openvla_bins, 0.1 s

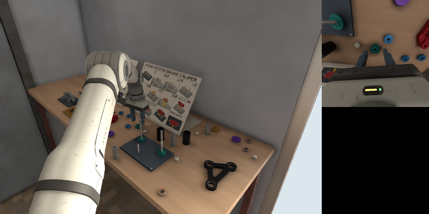R -113 67 1006, 2 88 48, -83 -25 49, 47. Base. Camera 571, -1 -88 -47

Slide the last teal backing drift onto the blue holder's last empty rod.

128 132 130 128 128 128 108 128 128 128
